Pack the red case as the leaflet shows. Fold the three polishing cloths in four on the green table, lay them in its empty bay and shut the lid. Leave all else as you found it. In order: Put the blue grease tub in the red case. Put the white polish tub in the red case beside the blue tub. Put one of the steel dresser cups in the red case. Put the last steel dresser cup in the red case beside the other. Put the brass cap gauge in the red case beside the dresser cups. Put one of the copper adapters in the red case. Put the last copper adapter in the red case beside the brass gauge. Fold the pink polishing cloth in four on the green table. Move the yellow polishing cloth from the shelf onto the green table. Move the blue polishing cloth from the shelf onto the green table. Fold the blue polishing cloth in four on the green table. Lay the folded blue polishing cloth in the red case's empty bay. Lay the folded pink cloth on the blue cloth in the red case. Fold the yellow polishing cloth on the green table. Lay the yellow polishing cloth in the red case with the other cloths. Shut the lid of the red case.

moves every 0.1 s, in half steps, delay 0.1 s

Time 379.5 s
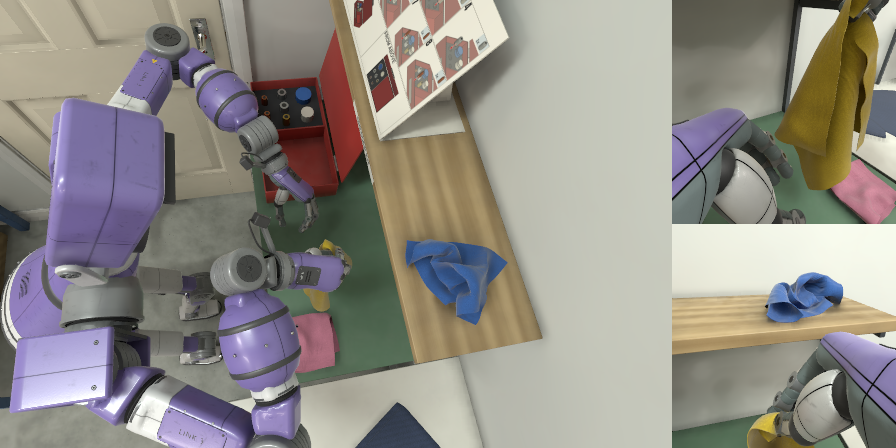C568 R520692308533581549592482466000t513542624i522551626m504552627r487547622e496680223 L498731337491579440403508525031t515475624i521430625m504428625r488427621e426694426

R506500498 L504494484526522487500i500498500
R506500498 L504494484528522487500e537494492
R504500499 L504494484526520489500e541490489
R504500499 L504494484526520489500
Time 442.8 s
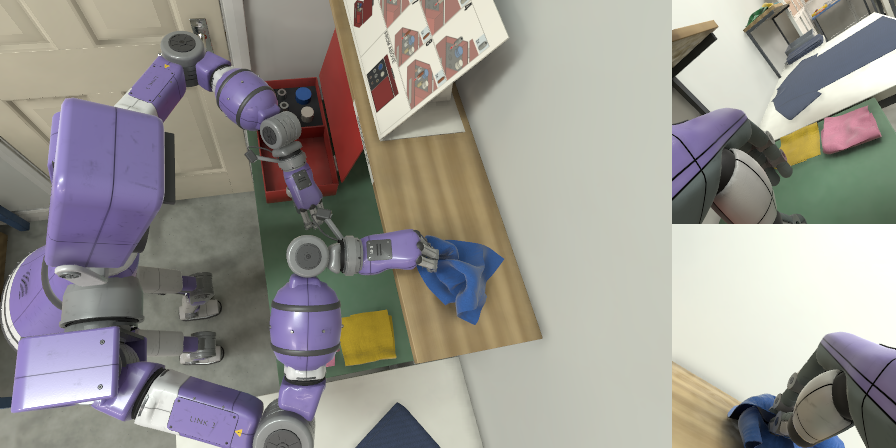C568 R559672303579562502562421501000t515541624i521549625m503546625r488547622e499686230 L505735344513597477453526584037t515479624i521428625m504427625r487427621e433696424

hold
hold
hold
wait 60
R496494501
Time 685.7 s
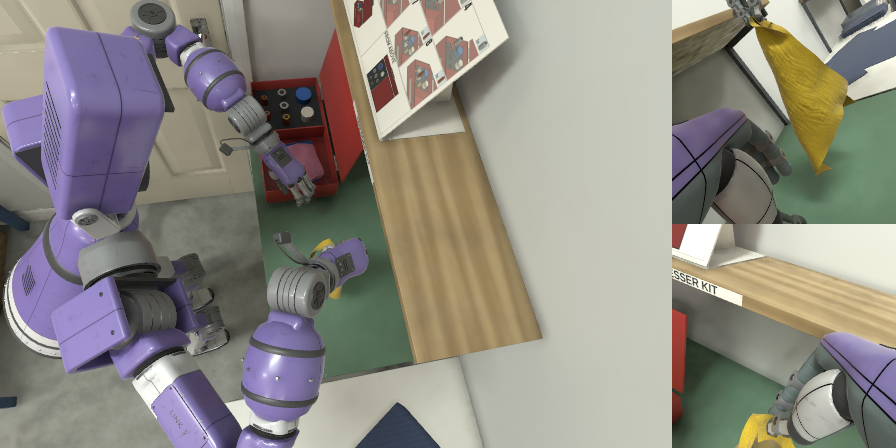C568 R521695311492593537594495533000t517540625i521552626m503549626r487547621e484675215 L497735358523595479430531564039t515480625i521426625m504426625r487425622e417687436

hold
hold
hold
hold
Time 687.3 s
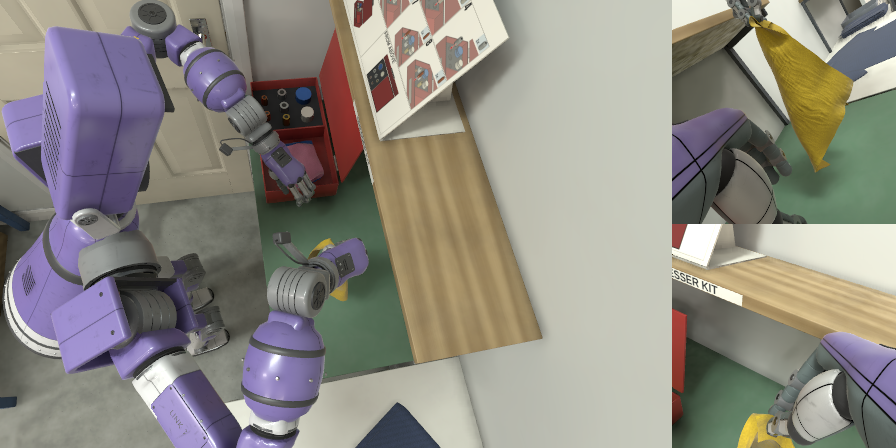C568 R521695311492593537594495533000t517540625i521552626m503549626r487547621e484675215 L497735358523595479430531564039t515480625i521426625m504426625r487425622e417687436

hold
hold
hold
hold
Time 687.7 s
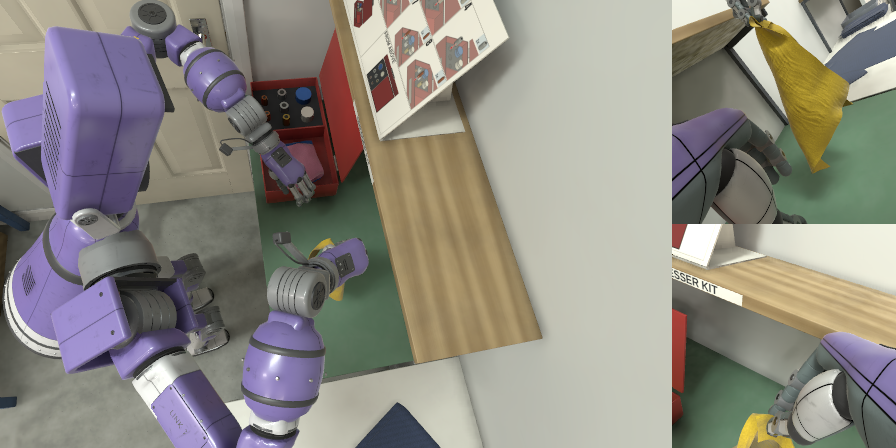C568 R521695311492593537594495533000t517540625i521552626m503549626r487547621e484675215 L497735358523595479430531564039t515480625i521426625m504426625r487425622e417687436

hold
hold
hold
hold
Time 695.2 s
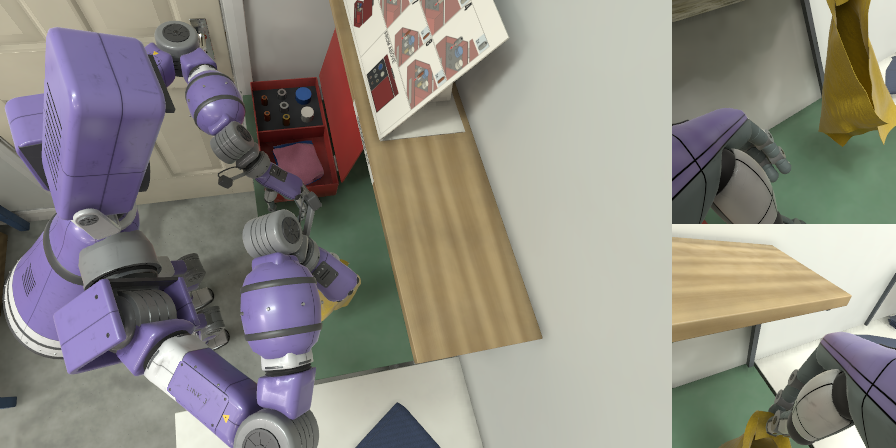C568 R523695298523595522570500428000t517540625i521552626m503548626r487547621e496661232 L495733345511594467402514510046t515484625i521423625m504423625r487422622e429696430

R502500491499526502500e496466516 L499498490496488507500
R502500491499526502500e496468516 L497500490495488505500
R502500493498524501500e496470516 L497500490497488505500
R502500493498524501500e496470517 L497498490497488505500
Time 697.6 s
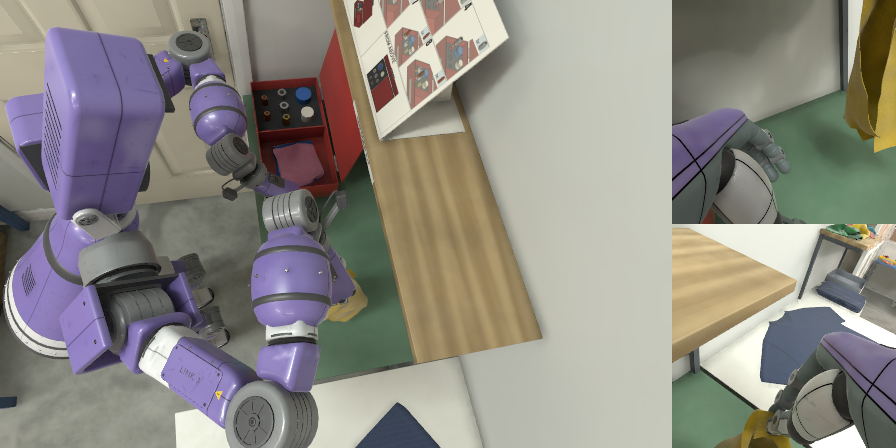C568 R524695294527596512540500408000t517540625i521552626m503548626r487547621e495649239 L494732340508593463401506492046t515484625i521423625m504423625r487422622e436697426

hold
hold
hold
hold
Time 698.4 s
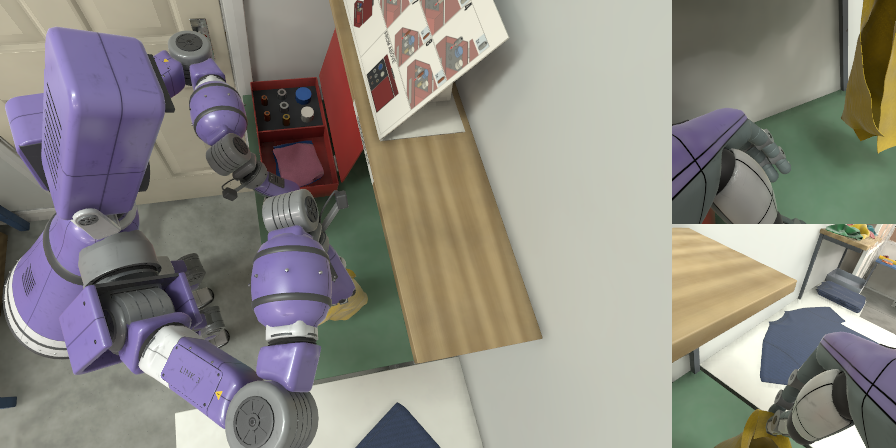C568 R524695294527596512540500408000t517540625i521552626m503548626r487547621e495649239 L494732340508593463401506492046t515484625i521423625m504423625r487422622e436697426

hold
hold
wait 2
L501500498498496501500t500505500i500495500m500495500r500495500
L502500493496492499500i500494500m500494500
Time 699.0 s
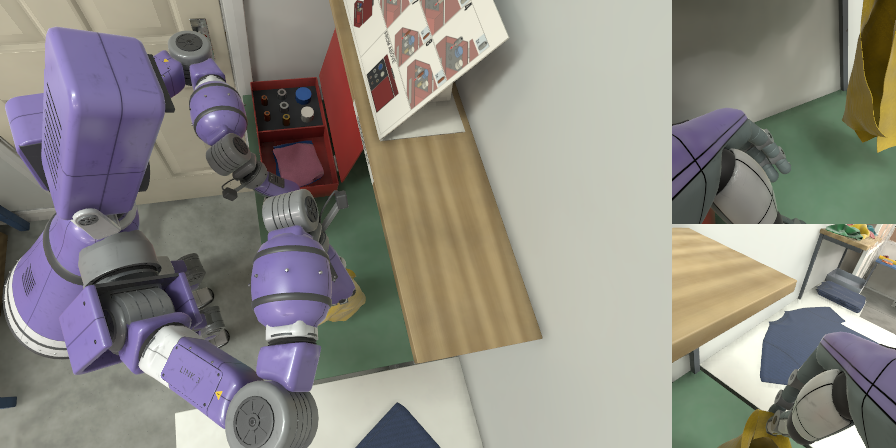C568 R524695294527596512540500408000t517540625i521552626m503548626r487547621e495649239 L494732340509592462401505489051t514486625i521420625m504420625r487419622e436697425

L502500485493488498500
L501500479491482498500
L502500475491478498500
L504502476491476498500e530514474
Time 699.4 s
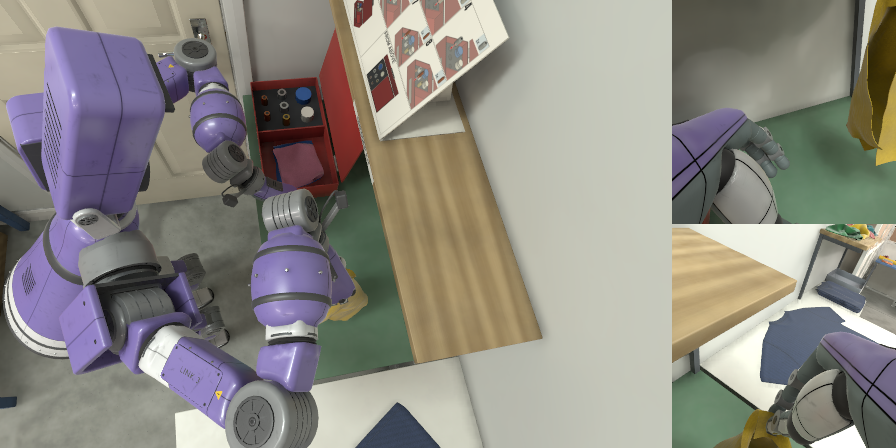C568 R524695294527596512540500408000t517540625i521552626m503548626r487547621e495649239 L495732336515590459403506478057t514489625i521417625m504417625r487417622e440701422

L504502476491476496500
L504500474491476496500
L504500474489476497500
L504502474489476497500
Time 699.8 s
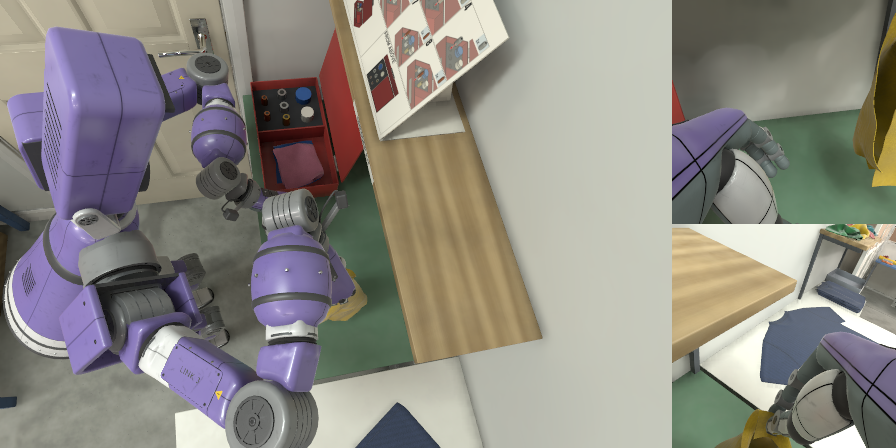C568 R524695294527596512540500408000t517540625i521552626m503548626r487547621e495649239 L496732330526586455410505458057t514489625i521417625m504417625r487417622e446705415

L504502474491476496500
L504502474491476496500
L504500474489476497500e528516458
L504502474489478499500
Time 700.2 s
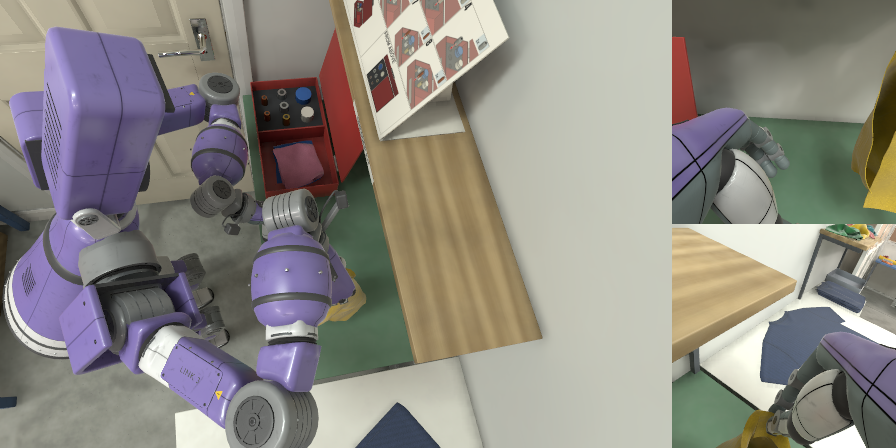C568 R524695294527596512540500408000t517540625i521552626m503548626r487547621e495649239 L497732325535582454417504444057t514489625i521417625m504417625r487417622e452710406

L506502474491478498500
L507502471493478496500
L510502468495480495500
L514504465495484495500
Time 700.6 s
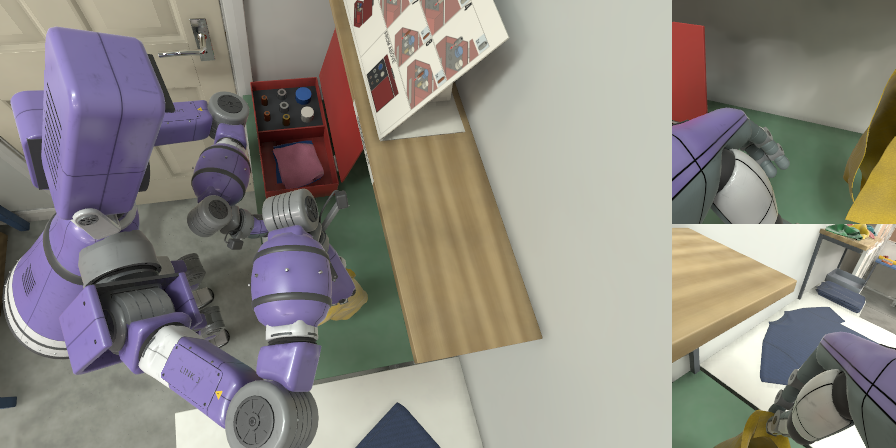C568 R524695294527596512540500408000t517540625i521552626m503548626r487547621e495649239 L499733318545578456429502430057t514489625i521417625m504417625r487417622e457714395

L514504465495484495500
L514504467495484495500e518508450
L516504465495484495500e516504450
L518504464495484495500e514506449
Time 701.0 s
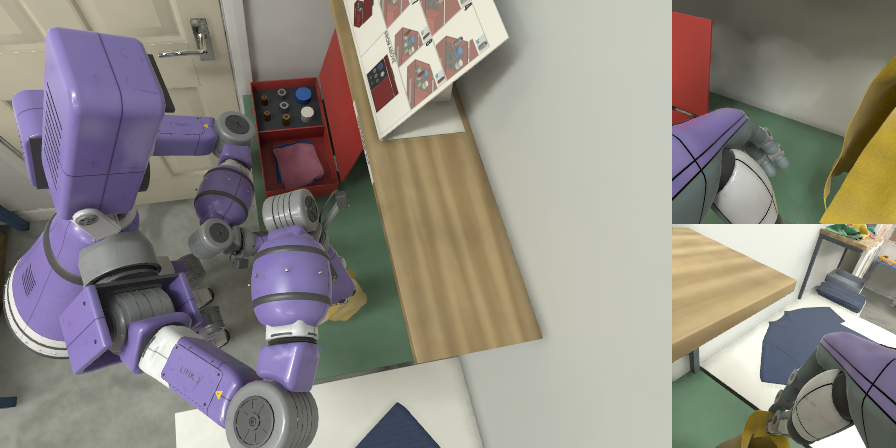C568 R524695294527596512540500408000t517540625i521552626m503548626r487547621e495649239 L503733311552575458436501423057t514489625i521417625m504417625r487417622e461716384

L516504465495484495500e512508449
L513504470495486495500e511500456
L510502477497488495500e512488468
L507500486499492496500e512480482
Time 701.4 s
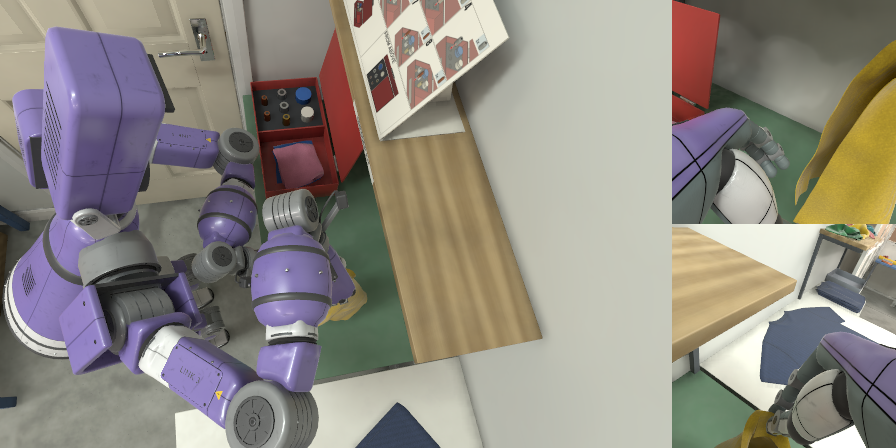C568 R524695294527596512540500408000t517540625i521552626m503548626r487547621e495649239 L506734305559571462445500416057t514489625i521417625m504417625r487417622e463716374

L504500493e508486492
hold
hold
hold
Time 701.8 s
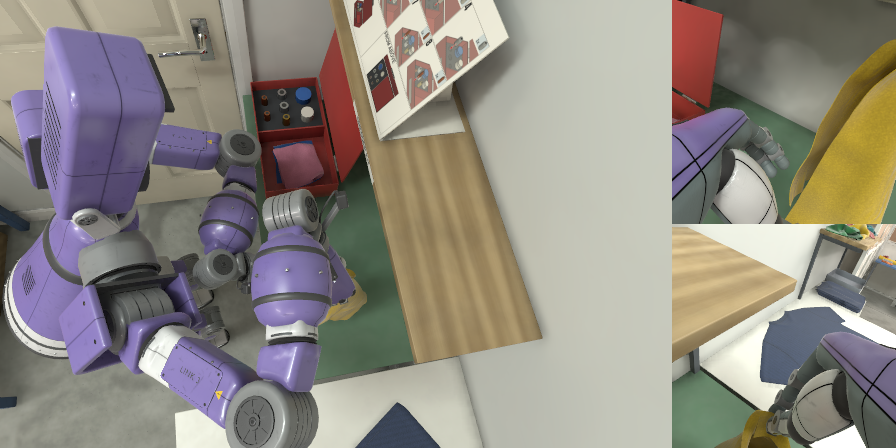C568 R524695294527596512540500408000t517540625i521552626m503548626r487547621e495649239 L506734304560571462446500416057t514489625i521417625m504417625r487417622e464714373

hold
hold
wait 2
L502502501
L507502502498500501500
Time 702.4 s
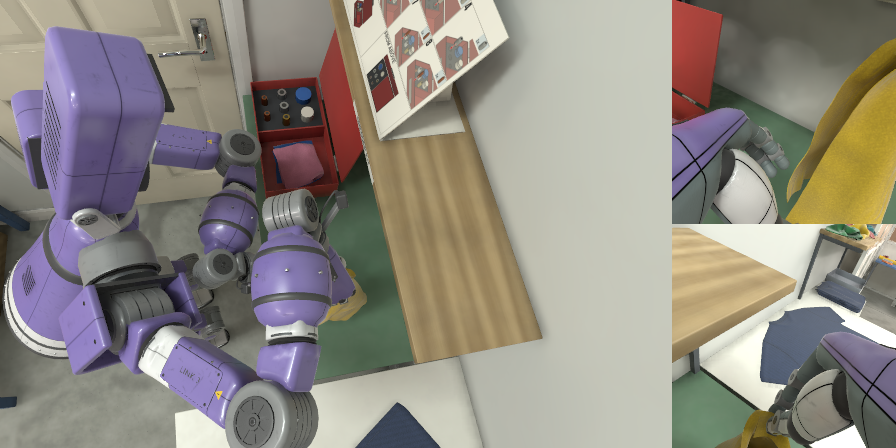C568 R524695294527596512540500408000t517540625i521552626m503548626r487547621e495649239 L506734304560571462446500416057t514489625i521417625m504417625r487417622e464714373

L512504505
L514506507
L519506508
L519504508
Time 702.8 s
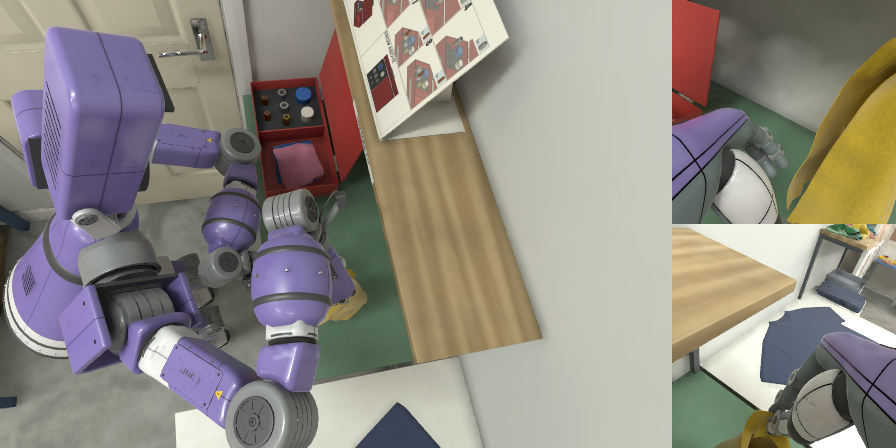C568 R524695294527596512540500408000t517540625i521552626m503548626r487547621e495649239 L509735305559571462446500416057t514489625i521417625m504417625r487417622e464715375

L519504510
L519504508
L517506508
L517506508e501494510
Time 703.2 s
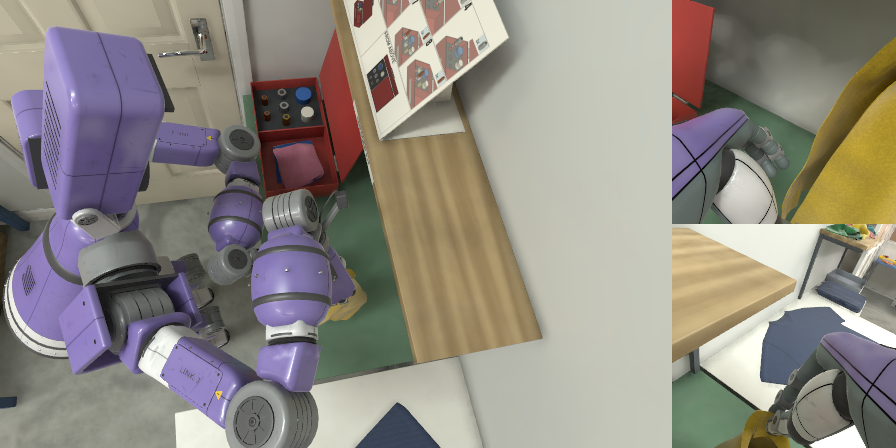C568 R524695294527596512540500408000t517540625i521552626m503548626r487547621e495649239 L513736307559571462446500416057t514489625i521417625m504417625r487417622e464715376

L515504511e501492512
L514504513
L510504516
L509504518
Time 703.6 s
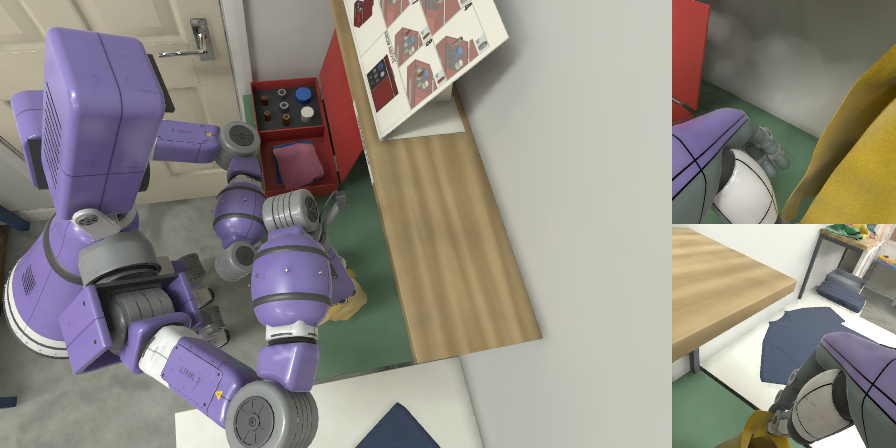C568 R524695294527596512540500408000t517540625i521552626m503548626r487547621e495649239 L517737310559571462446500416057t514489625i521417625m504417625r487417622e463714379

L506502517
L505502519
L503502520
L503500520
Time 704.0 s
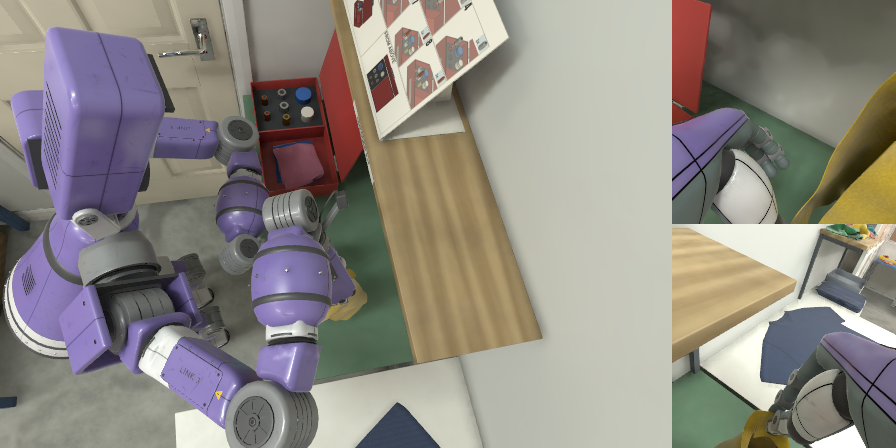C568 R524695294527596512540500408000t517540625i521552626m503548626r487547621e495649239 L518738314559571462446500416057t514489625i521417625m504417625r487417622e462714383

L505500519
L505500517
L504500514
L503500510
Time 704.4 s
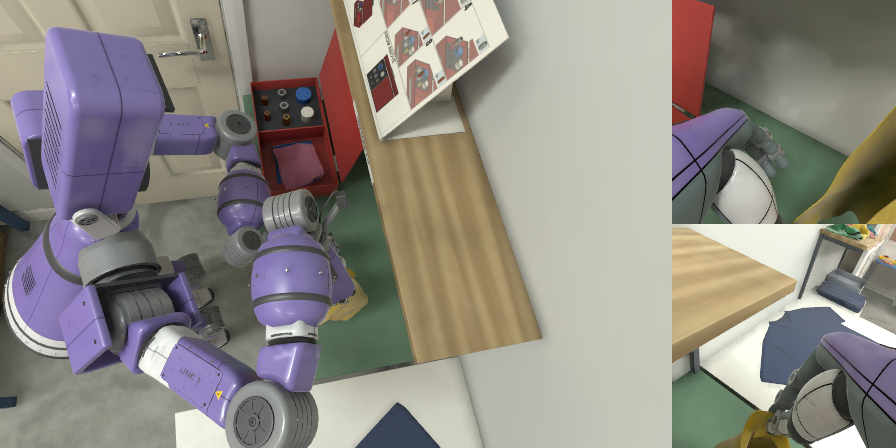C568 R524695294527596512540500408000t517540625i521552626m503548626r487547621e495649239 L519738317559571462446500416057t514489625i521417625m504417625r487417622e461714386

L502500506
hold
hold
hold
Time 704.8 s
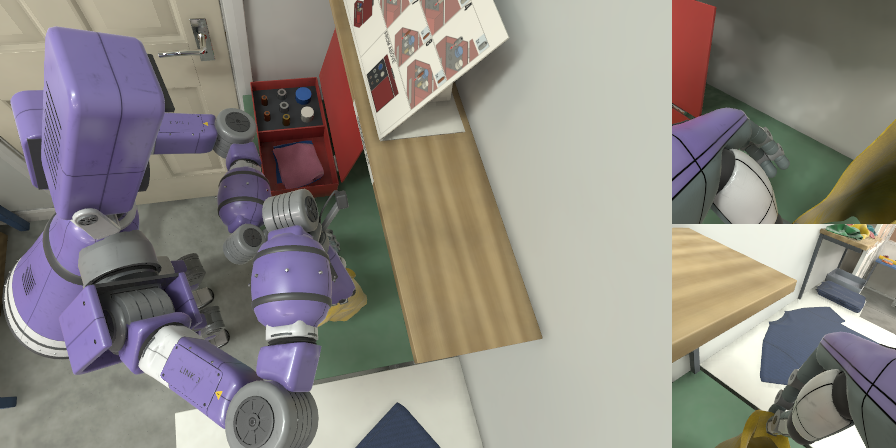C568 R524695294527596512540500408000t517540625i521552626m503548626r487547621e495649239 L519738318559571462446500416057t514489625i521417625m504417625r487417622e461714387

L499500498t501494500i500505500m500505500r500505500
L499500496
L498500494i500505500m500505500r500505500
L498500494t500496500i500505500m500505500r500505500e503494497
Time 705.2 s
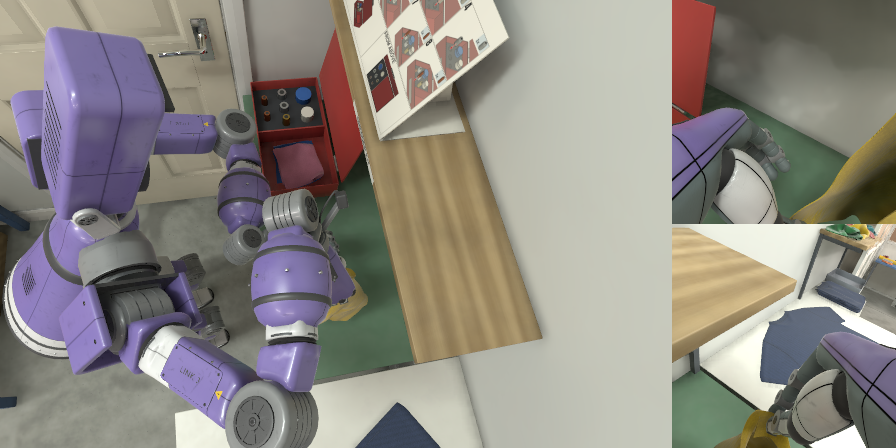C568 R524695294527596512540500408000t517540625i521552626m503548626r487547621e495649239 L519738317559571462446500416047t515483625i521422625m504422625r487422622e461714386

L498500494t500496500i500505500m500505500r500505500
L498500492t500496500i500505500m500505500r500505500
L498502492t500495500i500505500m500505500r500506500
L498500494t500495500i500505500m500505500r500506500
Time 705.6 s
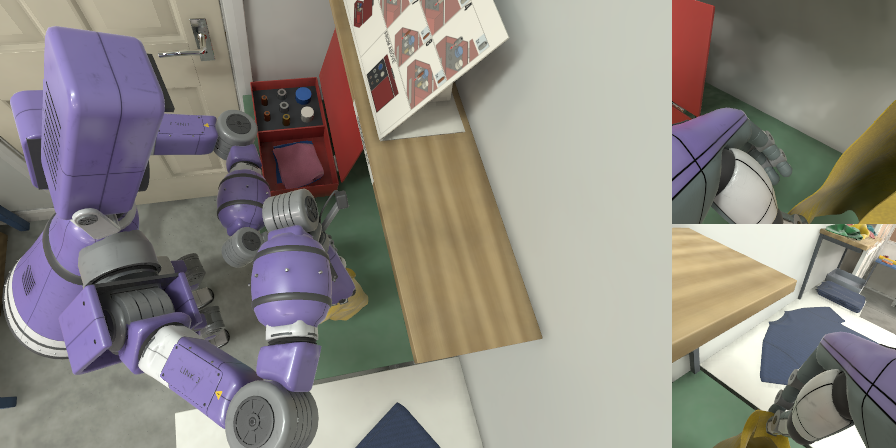C568 R524695294527596512540500408000t517540625i521552626m503548626r487547621e495649239 L518738316559571462446500416034t515478625i521429625m504429625r487430622e462714385

L498500494t500495500i500505500m500505500r500506500
L498500492t500494499i500505500m500505500r500506500
L498500492t500494499i500505500m500505500r500506500
L498500494t500495500i500505500m500505500r500506500
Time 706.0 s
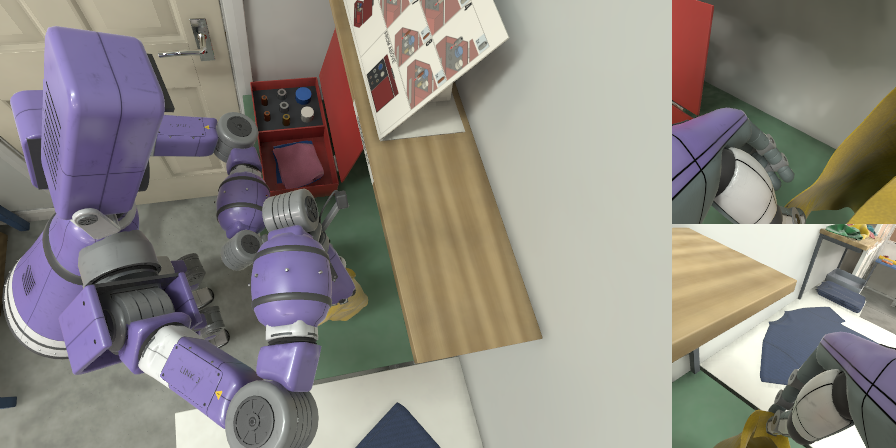C568 R524695294527596512540500408000t517540625i521552626m503548626r487547621e495649239 L518738314559571462446500416022t515472624i521435625m504435625r487436622e462714384

L498500494i500505500m500505500r500506500
L498500492t499497500i500505500m500505500r500506500
L498500492t499495500i500506500m500505500r500506500
L498500494t500495500i500506500m500505500r500506500
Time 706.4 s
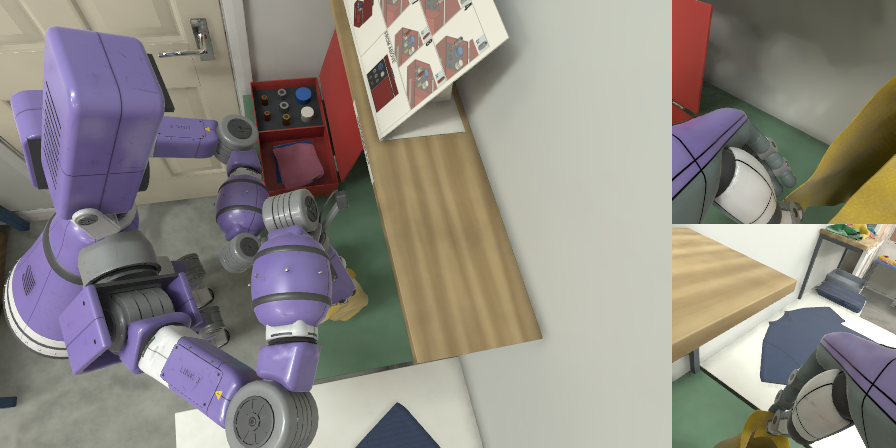C568 R524695294527596512540500408000t517540625i521552626m503548626r487547621e495649239 L517738313559571462446500416011t515467624i521441626m504441625r487444622e462714382

L498500494t500495500i500506500m500505500r500506500
Lt500495500i500506500m500505500r500506499
L499500498t500495500i500506499m500505500r500505499
Lt500495500i500507499m500505500
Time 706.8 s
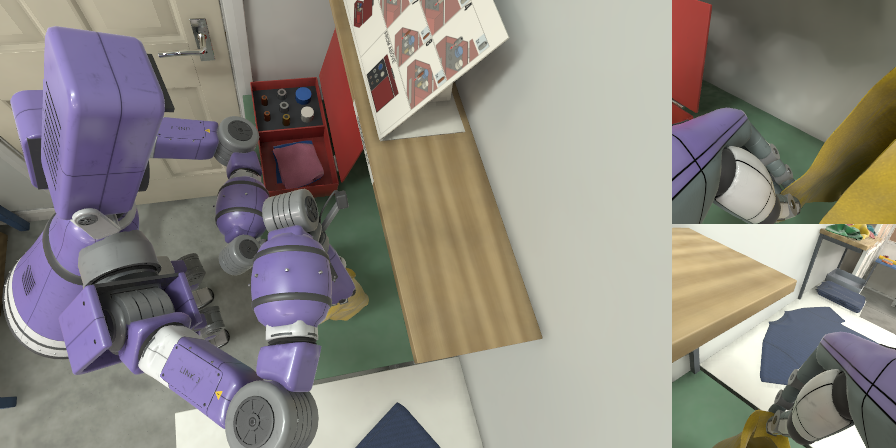C568 R524695294527596512540500408000t517540625i521552626m503548626r487547621e495649239 L517738312559571462446500416000t515462625i521448626m504447626r487452621e462714381

Lt500493500m500506500
Li500504499m500504499
Lt502480493i499511496m501507496
Lt504464483i498519491m501511493
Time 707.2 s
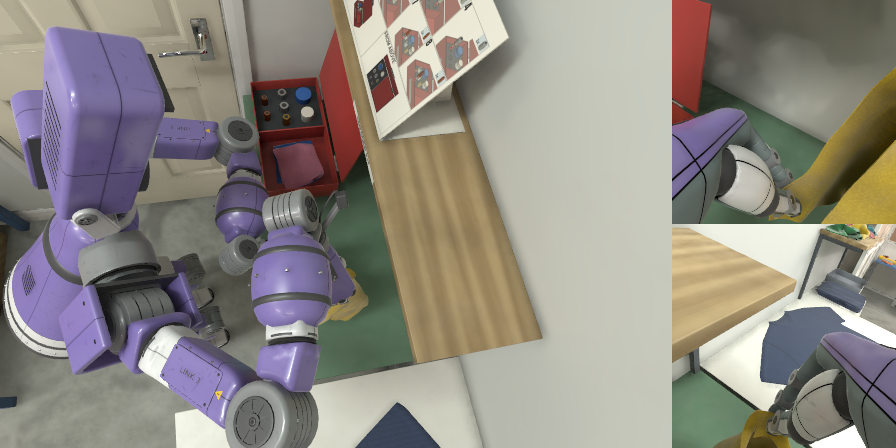C568 R524695294527596512540500408000t517540625i521552626m503548626r487547621e495649239 L517738312559571462446500416000t516461626i521450626m504450626r487453621e462714381

Lt505455474i497526487m501514492
hold
hold
hold
